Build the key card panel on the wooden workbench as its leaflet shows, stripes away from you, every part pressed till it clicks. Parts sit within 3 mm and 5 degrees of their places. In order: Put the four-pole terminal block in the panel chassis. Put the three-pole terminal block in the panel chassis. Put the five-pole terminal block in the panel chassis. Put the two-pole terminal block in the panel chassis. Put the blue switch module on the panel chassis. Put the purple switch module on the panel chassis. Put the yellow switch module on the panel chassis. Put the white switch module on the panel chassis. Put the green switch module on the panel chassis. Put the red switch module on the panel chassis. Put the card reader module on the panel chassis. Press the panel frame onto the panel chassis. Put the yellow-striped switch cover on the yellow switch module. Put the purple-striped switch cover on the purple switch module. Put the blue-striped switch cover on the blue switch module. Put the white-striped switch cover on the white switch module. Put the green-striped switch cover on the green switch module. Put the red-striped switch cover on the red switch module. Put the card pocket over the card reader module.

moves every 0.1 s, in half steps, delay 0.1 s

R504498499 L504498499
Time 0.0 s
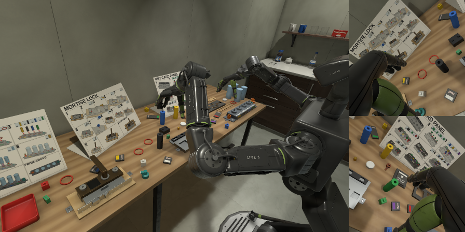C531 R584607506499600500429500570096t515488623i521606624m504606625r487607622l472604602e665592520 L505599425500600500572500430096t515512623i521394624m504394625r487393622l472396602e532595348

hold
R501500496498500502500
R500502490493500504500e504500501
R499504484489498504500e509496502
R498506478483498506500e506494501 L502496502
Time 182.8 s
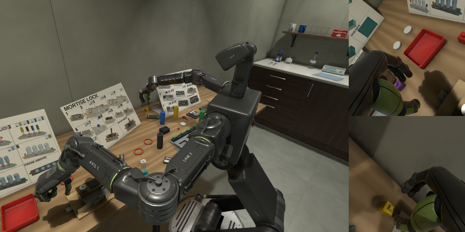C531 R457659564513598516424500564042t515519625i524575626m507575625r490540566l478539559e546598545 L410648347501600500591499541041t515481625i523425626m506425625r490460566l478461559e500599320

L461516406498474502500
L465524417500476500500
L470532433500480500500
L482538461498488502500
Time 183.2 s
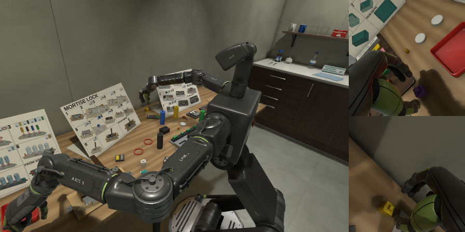C531 R457659564513598516424500564042t515519625i524575626m507575625r490540566l478539559e546598545 L401654328501600501582499557042t515481625i523424626m506425626r490460566l478461559e496600322

L495536487498494502500
L502520500
hold
hold
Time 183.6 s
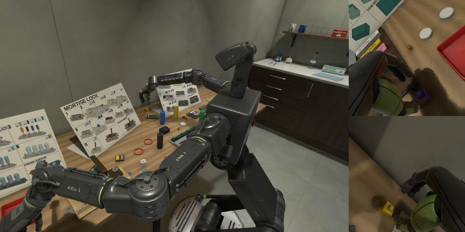C531 R457659564513598516424500564042t515519625i524575626m507575625r490540566l478539559e546598545 L400659326500600500581500559042t515481625i523424626m506425626r490460566l478461559e495601323

hold
L502498502
hold
R504504501 L504504501
R504516499 L508514498
R504526499502502500500 L508524498
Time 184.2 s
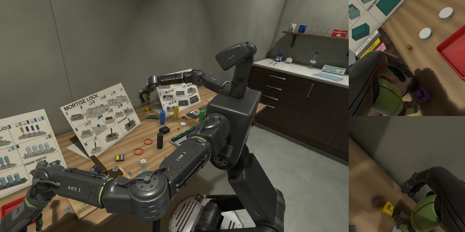C531 R457660564513598516424500565042t515519625i524575626m507575625r490540566l478539559e546599545 L401661326500600500581500559042t515481625i523424626m506425626r490460566l478461559e495602323

R504532499 L506530499
R504534499500500500500t500503500i500498500m500499500 L506532501t500496499i500503499m500502499
R502534502t501510498i499495499m500496499r500500498l501500499 L506530501t500489498i500506499m500505499r500500499l501500499
R502526502t500504500i500498500m500499500r500501500l501500500 L502522502500500500500t500495499i500503499m500502499r499500500l501500500
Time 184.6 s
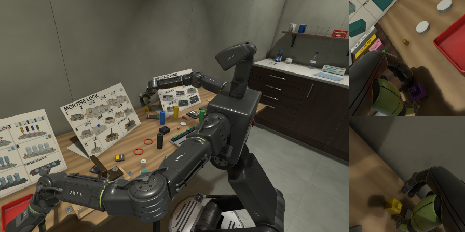C531 R457667564514598516424500565039t515520624i524574626m507575625r490540566l478539559e545603544 L402668325500600500581500559038t515479624i523426625m506426625r490460566l478461559e495603323

R504518499t501510498i499495499m499495499r500501498l500500499 L502516500t500490498i500505499m500504499r500500498l500500498
R502508500t499500500i500499500m500499500r500500501l500500501 L502508500t500500501i500501500m500501500r500500501l500500501
Rt500508498i500495499m500496499r500500499l500500499 Lt500494499i500503500m500504500r500500498l500500499
Rt499494501i501501501m500500501r500500501l500500501 Lt500507501i500498501m500499501r500500501l500500501
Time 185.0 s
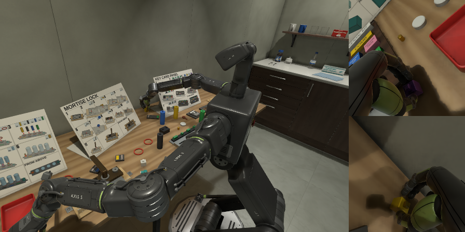C531 R457671564514598516424500565028t515528623i523570625m506571624r490540565l479539559e545604544 L401672325500600500581500559026t515472623i523431625m506430624r490460565l479461559e494603324

R504498501t500501501i500497501m500496501r500500501 Lt500499501i500503501m500504501r500500501
Rt500505502i500490501m500490501 Lt500495502i500510501m500510501
Rt500504501i500494500m500494501 Lt500496500i500502500m500502500
Rt500506499i500496499m500497499r500500499l501500499 Lt500497500i500505500m500504500
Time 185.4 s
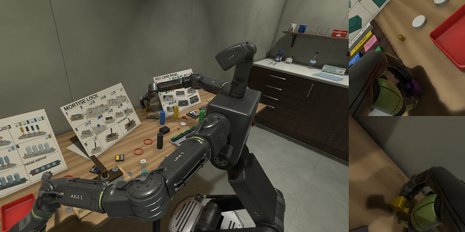C531 R457671564514598516424500565019t515530625i524564626m506565626r490540566l478539560e545604544 L401672325500600500581500559020t515470625i524436626m506436626r490460566l478461559e494603324

Rt501514495i499494497m500495497r500500497l501500497 Lt500493497i500505498m500504498
Rt502522492i498490496m499491495 Lt501485496i499510497m500509497r500500497l501500498
Rt502520493r500500497l501500497 Lt502477492i498512496m500511495
Ri498489497m499490496r500500497 Lr500500497l501500497
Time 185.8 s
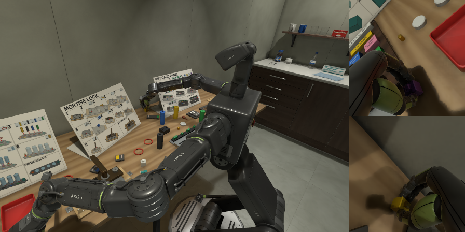C531 R457671564514598516424500565017t515532624i524564625m506564625r490540563l479539557e545604544 L401672325500600500581500559017t515470624i524437625m506437625r490460564l479461558e494603324

Rm500491497l500500498 Lm499510496r500500497
Rt502520493r500500497l500500498 Lr500500497l500500498
Lr500500497l500500498
Rr500501497l500501498
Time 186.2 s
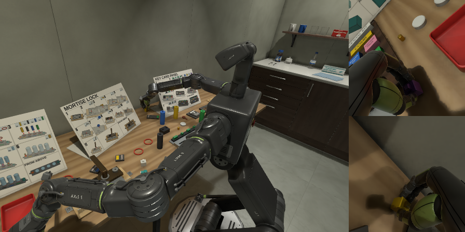C531 R457671564514598516424500565017t515532624i523563625m506564625r490540560l479540554e545604544 L401672325500600500581500559017t515469624i523437625m506437625r490460561l479460555e494603324

Lr500499497l500499498
hold
Rr500501498l500501498 Lr500499498l500499498
L502496502
Lr499499498l500499498
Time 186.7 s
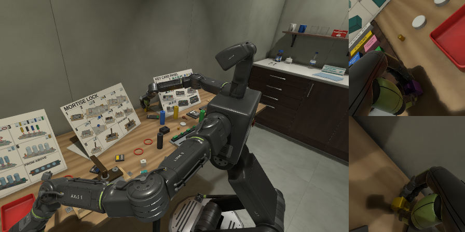C531 R457671564514598516424500565017t515532624i523563625m506564625r490542556l478541551e545604544 L401671325500600500581500559017t515469624i523437625m506437625r490459557l478459552e494603324

Rr499501499
hold
Lr500498499
hold
R502488502 L502486502
R502472502 L502470502
R503456495 L504452501
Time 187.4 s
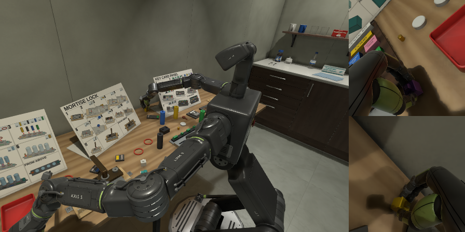C531 R457670564514598516424500565017t515532624i523563625m506564625r490542556l478541551e545603544 L401670326500600500581500559017t515469624i523437625m506437625r490457555l478458551e495603323

R505446483500498500500e501468504 L504434501
R508450460500496500500e505466503 L514430520e502492498
R512466428500494500500e505474503 L532438549e516488489
R518480409500492498500e502480500 L547450570
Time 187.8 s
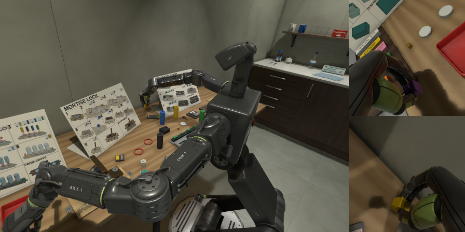C531 R458660558513598517423499563017t515532624i523563625m506564625r490542556l478541551e547597545 L403657329500600500581500559017t515469624i523437625m506437625r490457555l478458551e498600321

R523484401498492498500 L553460581
R530488404498492500500 L556468585
R538490405500492500500 L556472587
R546490407500494498500 L558474586
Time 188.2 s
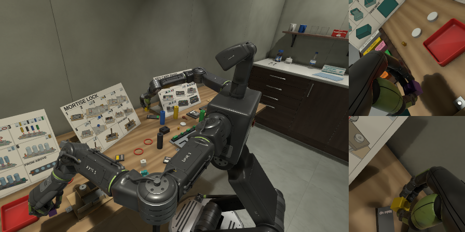C531 R463657536512598517419499558017t515532624i523563625m506564625r490542556l478541551e547594546 L415649346499600500581501559017t515469624i523437625m506437625r490457555l478458551e500598319

R551490410498494498500e497486496 L558474586
R556492413e495486495 L556474587
R560492414500496500500e493490493 L557476589
R561492416500494500500e487490488 L557478589500502498500
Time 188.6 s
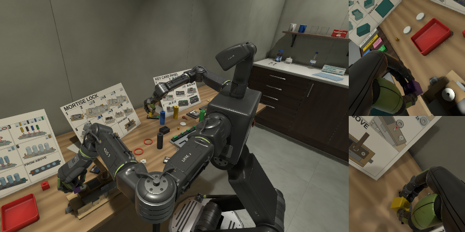C531 R474655516511598518417500555017t515532624i523563625m506564625r490542556l478541551e547591545 L427644365499600500581501559017t515469624i523437625m506437625r490457555l478458551e497599322

R563492418500496498500 L557480589
R565492417500496498500 L557480590e451512539
R565494419500496498500 L557482590e446508546
R557494429498496498500 L554486583
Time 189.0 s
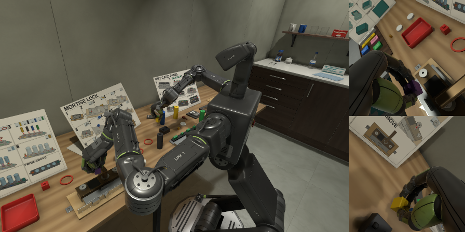C531 R488653498510598518414499552017t515532624i523563625m506564625r490542556l478541551e542590541 L439640384499600500581501558017t515469624i523437625m506437625r490457555l478458551e486602330

R544496446 L544490569
R536496456500498498500 L539492560
R531496461e479490478 L541498561e464444542
R528496466500498498500e480476473 L547506572e459438559
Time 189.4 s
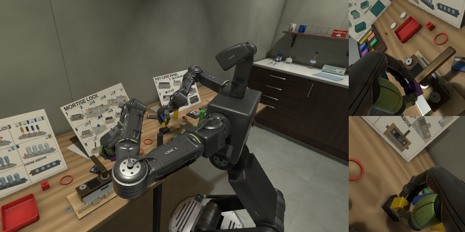C531 R497653486510598518413500550017t515532624i523563625m506564625r490542556l478541551e537590536 L448638399500600500581500558017t515469624i523437625m506437625r490457555l478458551e477597341

R523496475500498500500e485474477 L546522568e460458565
Re493486487 L534548548e471480551
R505498497 L519560525e485492527
L508552509e494496509
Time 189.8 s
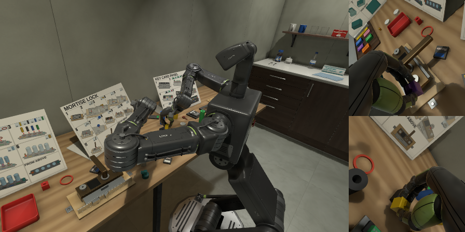C531 R500653481510598518413500549017t515532624i523563625m506564625r490542556l478541551e535586533 L456646411500600499581500558017t515469624i523437625m506437625r490457555l478458551e471591352

L502534502
L504514499
hold
L502496502
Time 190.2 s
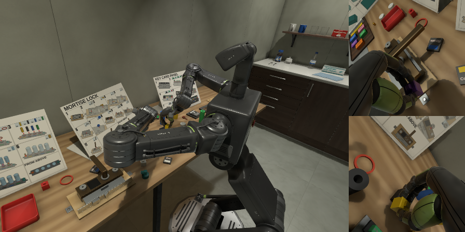C531 R500652481510598518413500549017t515532624i523563625m506564625r490542556l478541551e535586533 L457653411500600500581500558017t515469624i523437625m506437625r490457555l478458551e471592353

hold
hold
hold
B495501492
B485502476
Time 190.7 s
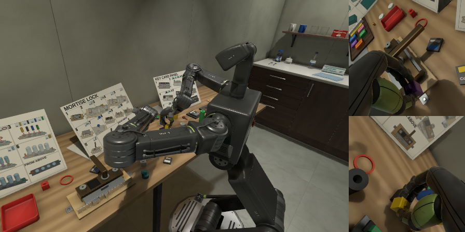C531 R501653481511598518413500550017t515532624i523563625m506564625r490542556l478541551e537586533 L457653412500600500582500557017t515469624i523437625m506437625r490457555l478458551e471592353

Lt503479493 B473504459
B464505447
B461506441
B463506443
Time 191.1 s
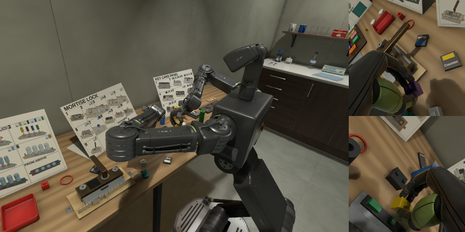C531 R522652483513598516422500562017t515532624i523563625m506564625r490542556l478541551e563586528 L468652421500600500590500545017t516469624i523437625m506437625r490457555l478458551e471592360

B469505452
B479503468
B491501486
hold
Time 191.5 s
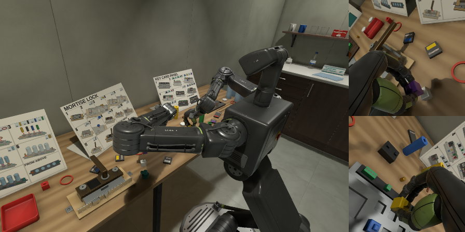C531 R535652482514598515429499570017t515532624i523563625m506564625r490542556l478541551e582586523 L475652426500600500594500535017t516469624i523437625m506437625r490457555l478458551e473592366

hold
hold
hold
hold
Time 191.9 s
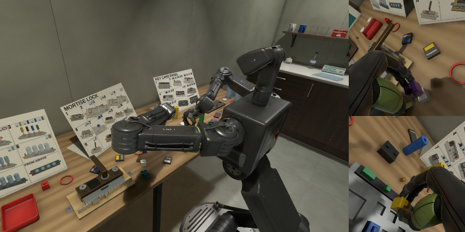C531 R534653483515598515429500570017t515532624i523563625m506564625r490542556l478541551e581586524 L474653427500600500594500535017t516469624i523437625m506437625r490457555l478458551e472592366

hold
hold
hold
R502520500
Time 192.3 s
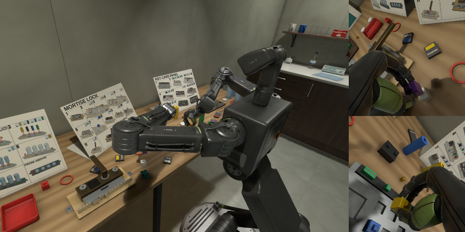C531 R534653483514598515429500570017t515532624i523563625m506564625r490542556l478541551e581586524 L474653427500600500594500535017t516469624i523437625m506437625r490457555l478458551e472592366

R501540496
R501544496
R504538497
R504522497
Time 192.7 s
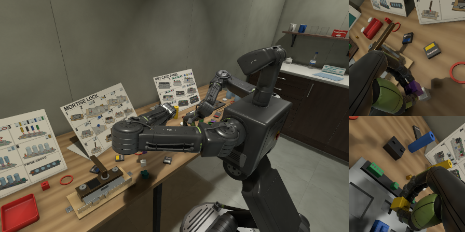C531 R534662482515598515429500570017t515532624i523563625m506564625r490542556l478541551e579592523 L474653427500600500594500535017t516469624i523437625m506437625r490457555l478458551e472592366

hold
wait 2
R502498502
hold
R502502500504500501500
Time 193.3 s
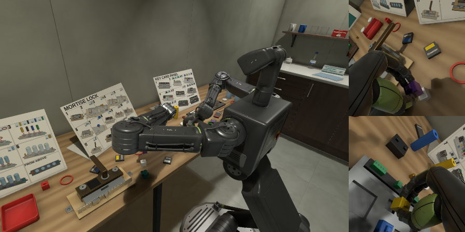C531 R534663482514598515429500570017t515532624i523563625m506564625r490542556l478541551e579593523 L474653427500600500594500535017t516469624i523437625m506437625r490457555l478458551e472592366

R502506498507500503500
R502508498
R502510502502502500500
R502510502
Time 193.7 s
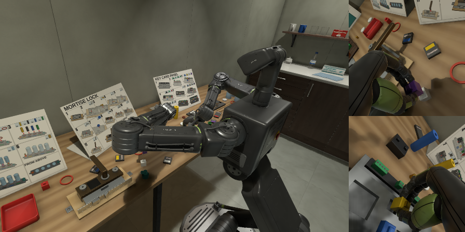C531 R534665482514597518429497570017t515532624i523563625m506564625r490542556l478541551e577594522 L474653427500600500594500535017t516469624i523437625m506437625r490457555l478458551e472592366

R502508500
R502508500
R502510500
R504510499
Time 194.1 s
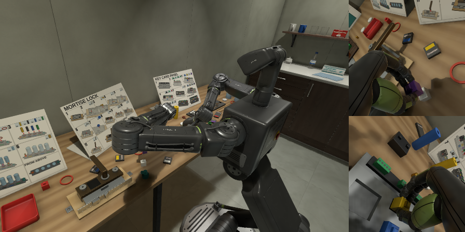C531 R534667482514597518429497570016t514532624i523563625m506564625r490542556l478541551e577596521 L474653427500600500594500535017t516469624i523437625m506437625r490457555l478458551e472592366

R504512501i499491497m499490496r500501500e498500498
R503512504498500502500
R503512504
R505516503498500502500
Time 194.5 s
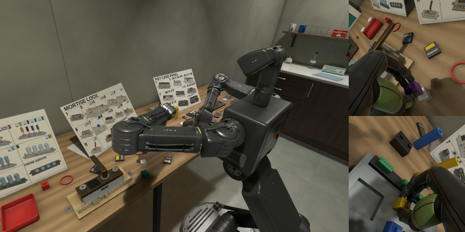C531 R534668481513598517429497570016t514532624i523563625m506563625r490543556l478541551e577596521 L474653426500600500594500535017t516469624i523437625m506437625r490457555l478458551e472592366

R505518503
R505520505496500501500
R505522505496500501500
R507522503496500503500i499490497m500492497
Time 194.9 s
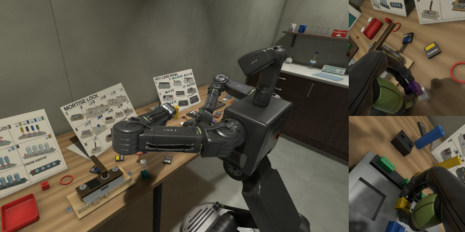C531 R534670482511598516429496570016t514531624i523562625m505563624r490543556l478541551e578598522 L474653426500600500594500535017t516469624i523437625m506437625r490457555l478458551e472592366

R507526503
R503498504
hold
hold
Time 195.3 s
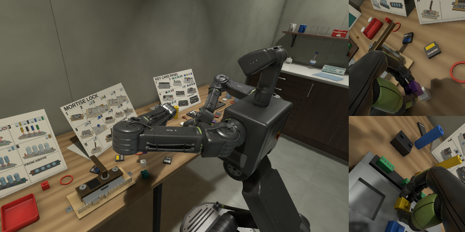C531 R534670482510598515429497570016t514531624i524562625m506563624r490543556l478541551e578598523 L474653427500600500594500535017t516469624i523437625m506437625r490457555l478458551e472592366

hold
hold
R502502502
R504500501 Lt501478492m500509496
R504496501
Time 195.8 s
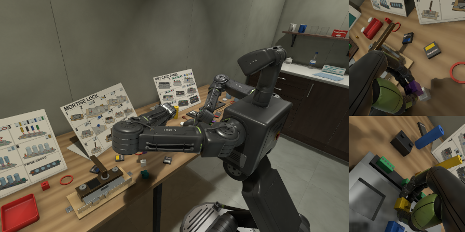C531 R534670482510598515429497570016t514531624i524562625m506563624r490543556l478541551e578598523 L474653427500600500594500535017t516469624i523437625m506437625r490457555l478458551e472592366

hold
R504496501
hold
hold
Rt501510497i499495498m500495498
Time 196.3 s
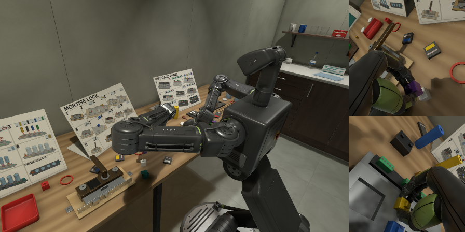C531 R534669482510598515429497570018t515531624i524563625m506564625r490543556l478541551e578597523 L474653427500600500594500535017t515469624i523437625m507437625r490457555l478458551e472592366

Rt499500500i500499500m500499500
Rt500498500i500502500m500502500
Rt500496500i500504500m500504500
hold
Lt503479493m499510496
Rt500498500i500501500r500500503l501498503
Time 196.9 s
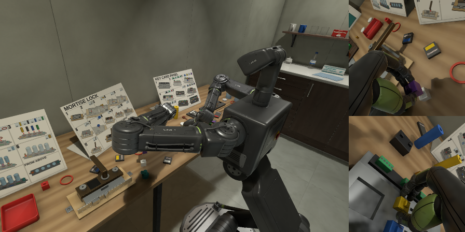C531 R534669482510598515429497570025t514527624i524567625m506568625r490543556l478541551e579597523 L474653427500600500594500535017t515469624i523437625m506437625r490457555l478458551e472592366

Ri500501500r500499504l501498505
R502490500r500498507l500499504
R502474500l500500502
R503460505r500500503l500500502
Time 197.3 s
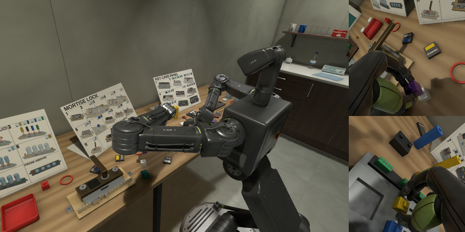C531 R534667482510598515429497570027t514526624i524568625m506568625r490541563l478540556e579596523 L474653427500600500594500535017t515469624i523437625m506437625r490457555l478458551e473592366

R507450515498500500500r500500502
R515448536496500503500r500500502l500500502 L507488505500502500500
R525452562495500505500e582462545 L515474511500506500500
R530458578493498506500r500499501l501500502 L532470528500514500500e500464533
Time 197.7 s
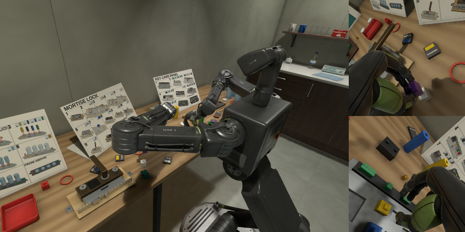C531 R536656490508599513429497570027t514526624i524568625m506568625r490541565l478539558e590589529 L475650428500600500594500533017t515469624i523437625m506437625r490457555l478458551e472591367

R532460585491498506500r500499501 L555480552500526500500e501444565
R532460587491500506500 L573492567500534500500e501456586
R530462586493500506500 L577498570500536500500e502480591
R529462584493500506500 L577502570500536500500e507488596
